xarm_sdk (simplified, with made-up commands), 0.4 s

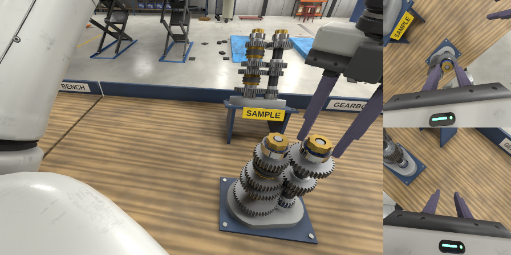R 593 -173 145, 19 41 -89, 91 -41 0, 46. L 446 33 241, 0 0 -100, -8 -100 0, 43. Base. Head 40 40. Camera 135 55 457, 58 49 -64, 65 -76 0
right.set_servo_cartesian([592.8, -172.9, 144.9, -180.0, -27.0, 65.6])
right.set_gripper_position(302)
left.set_servo_cartesian([445.7, 33.0, 240.5, 180.0, 0.2, -4.5])
left.set_gripper_position(289)
base.move(0.0, 0.0, 0.0)
head.move(40.2, 40.2)

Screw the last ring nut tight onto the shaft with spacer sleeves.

right.set_servo_cartesian([593.1, -172.9, 145.0, -180.0, -27.0, 65.6])
left.set_servo_cartesian([445.5, 32.5, 240.9, 180.0, 0.0, 45.4])
